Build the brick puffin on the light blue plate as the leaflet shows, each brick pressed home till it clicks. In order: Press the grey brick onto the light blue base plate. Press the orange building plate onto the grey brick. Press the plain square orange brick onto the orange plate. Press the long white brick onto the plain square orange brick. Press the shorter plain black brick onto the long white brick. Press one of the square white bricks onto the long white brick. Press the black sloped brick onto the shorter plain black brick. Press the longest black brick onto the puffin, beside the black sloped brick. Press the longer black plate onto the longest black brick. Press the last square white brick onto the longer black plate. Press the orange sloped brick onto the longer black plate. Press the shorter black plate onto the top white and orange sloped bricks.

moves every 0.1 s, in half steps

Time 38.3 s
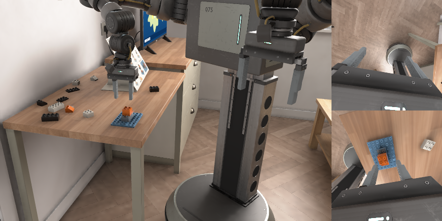C523 R460605526499600500402500520051e426508569 L556555405500600500431500573110e615471414

R404462529500508498500
R387482535500510500500
R381492537502510500500
R381498537502510500500e499502564
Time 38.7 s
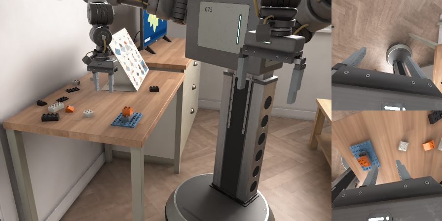C523 R440600532500600500404500526051e425506586 L555554405500600500431500573110e616471414

R383504535500508500500e500506550
R383508535500508502500e501506540
R383512535500510502500
R381516535500510502500
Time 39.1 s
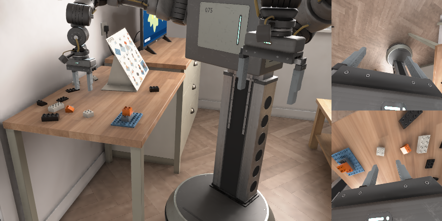C523 R414601540501600500406501533051e425508594 L555554405500600500431500573110e616471414

R383520535500510502500
R385526535502508502500
R389534534502510502500
R400542527500508502500
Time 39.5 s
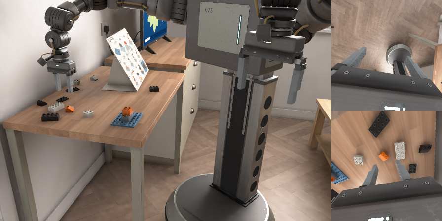C523 R392607546501600500408500539051e424512593 L555554405500600500431500573110e616471415

R421552521500506502500e493544471
R446554516500504502500e495544471
R471550509e499540476
R488536501
